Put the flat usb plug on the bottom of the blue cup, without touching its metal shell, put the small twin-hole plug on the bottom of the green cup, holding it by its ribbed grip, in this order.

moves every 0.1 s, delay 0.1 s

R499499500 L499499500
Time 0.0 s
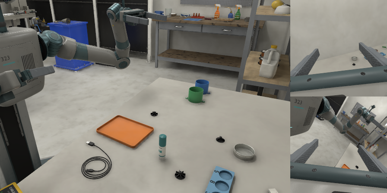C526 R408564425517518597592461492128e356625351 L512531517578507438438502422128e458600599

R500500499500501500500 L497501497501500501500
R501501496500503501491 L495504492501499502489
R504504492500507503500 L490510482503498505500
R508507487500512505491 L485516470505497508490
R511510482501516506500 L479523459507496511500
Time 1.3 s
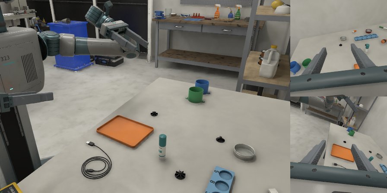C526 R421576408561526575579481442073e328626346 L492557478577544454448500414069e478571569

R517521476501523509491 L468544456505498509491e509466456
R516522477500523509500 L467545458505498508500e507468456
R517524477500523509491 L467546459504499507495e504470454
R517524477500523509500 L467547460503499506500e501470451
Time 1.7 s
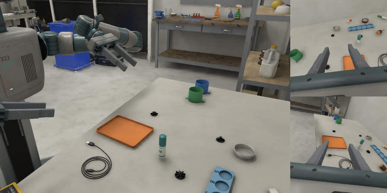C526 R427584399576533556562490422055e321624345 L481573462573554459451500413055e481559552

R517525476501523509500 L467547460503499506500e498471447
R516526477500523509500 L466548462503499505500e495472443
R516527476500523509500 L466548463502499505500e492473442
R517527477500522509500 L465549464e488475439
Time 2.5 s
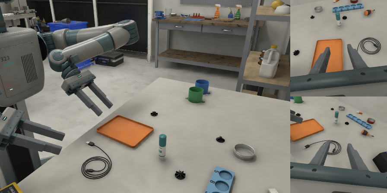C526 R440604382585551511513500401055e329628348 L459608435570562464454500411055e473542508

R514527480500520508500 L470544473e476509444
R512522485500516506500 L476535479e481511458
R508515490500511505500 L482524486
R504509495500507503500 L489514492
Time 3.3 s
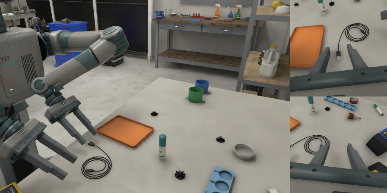C526 R446616374579560489486500401055e338633352 L447626423569563464454500411055e465548489

hold
R500498502 L499498502
hold
R499498502
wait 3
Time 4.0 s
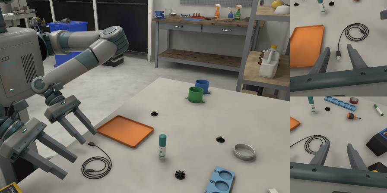C526 R446615374579560489486500401055e339632352 L447625424569563464454500411055e465548490

L501501501500501500493
L503504501500502500472
L506509500500503500500
L508512500500504500500
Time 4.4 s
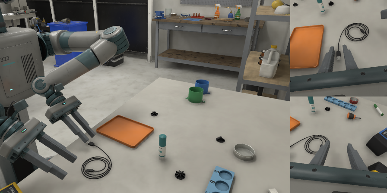C526 R446615374579560489486500401055e338632352 L448626424568563463452500412027e466548490

L507513499
L505512500500502500500
L502509500
L501506500
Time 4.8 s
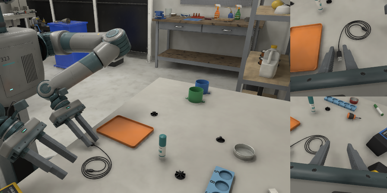C526 R446615374579560489486500401055e338632352 L450631423567563461450500414027e467551492

hold
L500502501500500500473
hold
hold
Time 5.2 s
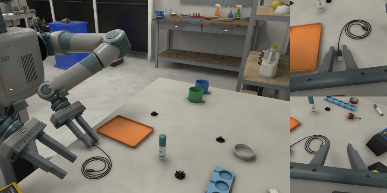C526 R446615374579560489486500401055e338632352 L450632423567563461449500414014e468552492

hold
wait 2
L501497501e501493502
R501499502 L502491501500501500500
R503500506500499500500 L505478505500503499500
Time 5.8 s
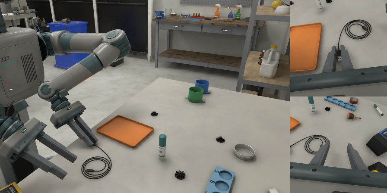C526 R446615374579560489486500401055e338632352 L451632423567563461449500414014e467550493

R505502512 L508464509499505499500
R510507521 L513451515498509498500e512459543
R515513529499498500500 L517443519497511497500e513452557
R518517533 L519442521497512497500e511452565
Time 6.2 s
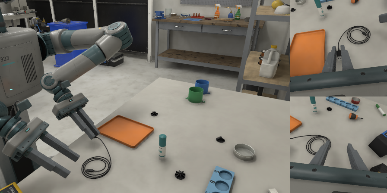C526 R448617379579560490487500401055e343635355 L454619426565561455443500418014e471538505

R518519533500498500500 L518447520498512497500e508459566
R514516527 L514459515498509498500e505470555
R509513519 L510471510499506498500
R504507510 L505485506499503499500
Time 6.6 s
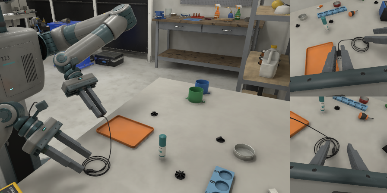C526 R454624389579560492489500401055e348640362 L460602432560558445433500426014e472526525

hold
L500498501
hold
L499499501
L499498501
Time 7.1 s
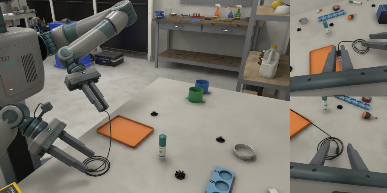C526 R455625391579560492490500401055e348641363 L461600433560557444432500427014e473525527

L500494503
L502489504500501500500
L505479508499502499500
L508469511499503499500e495480534
L511457514499504499500e492473546
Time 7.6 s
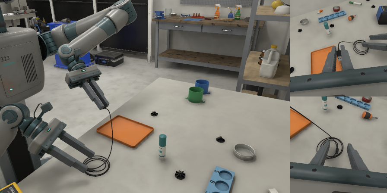C526 R455625391579560492490500401055e348641363 L462595435559557443431500428014e472521533

L513448516499504499500e488469554
L514443518498505499500e485472560
L515442519498505498500e483475560
L515442519498505498500e481479559
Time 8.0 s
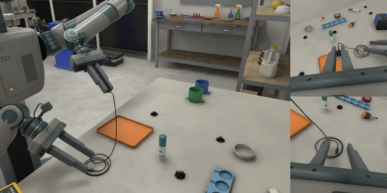C526 R455625391579560492490500401055e348641363 L467578440557555439427500432014e467510553

L515443518498505498500e480483554
L513448515498504499500e482488547
L511456513498503499500e485492537
L508468510498502499500e489495526
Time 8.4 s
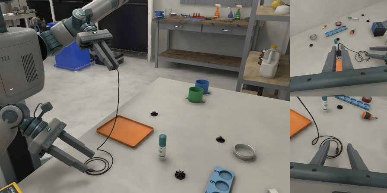C526 R455625391579560492490500401055e348641363 L472559446555553435423500436014e460505570

L505478507499502499500
L502488504
hold
hold
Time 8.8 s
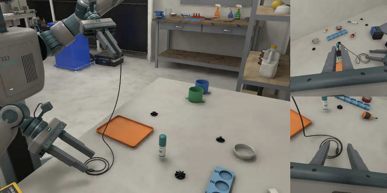C526 R455625391579560492490500401055e348641363 L474552448554551433422500438014e457504575

hold
hold
hold
L498500500
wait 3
